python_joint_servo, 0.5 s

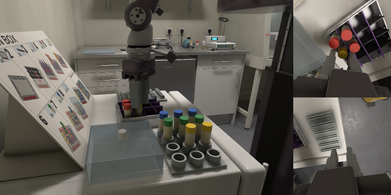R joints 3 35 35 87 0 22 -3, 450 -211 202, 0 0 -100, 1 -100 0, 22. L joints -12 68 24 66 -1 23 -29, 495 96 77, 0 0 -100, -66 -75 0, 31. Torso joints 881. Base. Camera 577 602 276, -18 -92 -34, -98 20 0
right.servo_j([0.054, 0.616, 0.619, 1.519, -0.005, 0.382, -0.055])
right.gripper.move(0.022)
left.servo_j([-0.213, 1.181, 0.410, 1.146, -0.011, 0.403, -0.503])
left.gripper.move(0.031)
torso.move(0.881)
base.move(0.000, 0.000, 0.000)

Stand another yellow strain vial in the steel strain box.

right.servo_j([0.053, 0.617, 0.618, 1.519, -0.006, 0.383, -0.053])
left.servo_j([-0.121, 1.012, 0.492, 1.321, -0.013, 0.316, -0.394])
